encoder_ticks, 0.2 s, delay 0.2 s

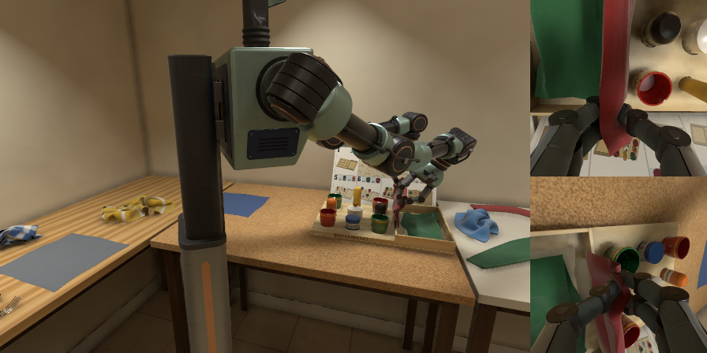R joints 54 -19 38 17 -112 -122, 542 31 145, -43 34 -84, -68 49 55, 0, tips 0 -6 147, 12 6 148, -12 5 148. L joints 56 -7 45 -6 -106 -31, 648 181 145, -9 5 -100, -82 57 10, 0, tips 0 6 147, 12 -6 148, -12 -5 148. Torso joints 756. Base. Camera -137 -765 510, 25 93 -28, 96 -27 -2
2668,1835,2475,2245,769,655,0,0,-6,147,12,6,148,-12,5,148,2682,1970,2559,1976,844,1700,0,0,6,147,12,-6,148,-12,-5,148,756,0,0,2048

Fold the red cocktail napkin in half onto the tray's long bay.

2669,1842,2454,2226,804,632,0,0,7,140,12,-4,143,-12,-5,143,2681,1965,2528,1980,900,1710,0,0,-6,141,12,3,144,-12,6,143,756,0,0,2048
